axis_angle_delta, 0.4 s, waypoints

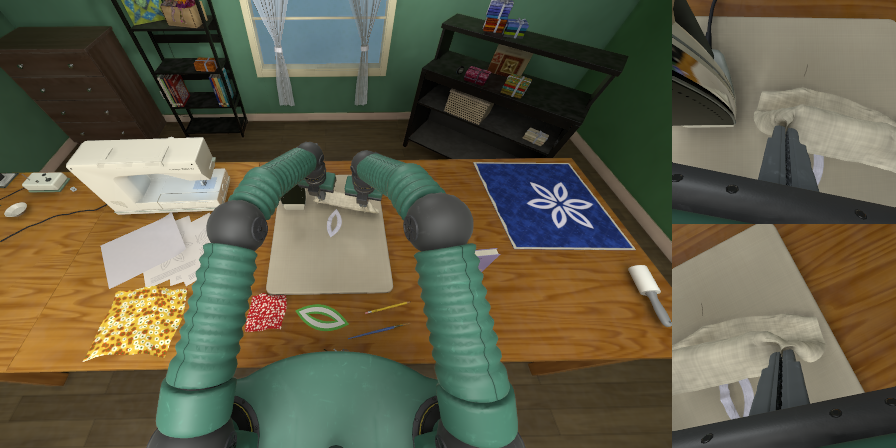R 687 -94 885, 32 -8 -94, -23 -97 0, 2. L 720 49 884, 32 -7 -94, -23 -97 0, 2. Base. Head 0 55. Camera 108 0 1588, 57 0 -82, 0 -100 0

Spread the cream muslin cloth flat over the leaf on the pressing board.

right position: -5.0 1.2 -3.1; rotation: 0.22 0.97 0.00 8.0; gripper: 0.3
left position: -4.9 1.2 -3.0; rotation: 0.23 0.97 0.00 8.1; gripper: 0.3
base: 0.0 0.0 0.0
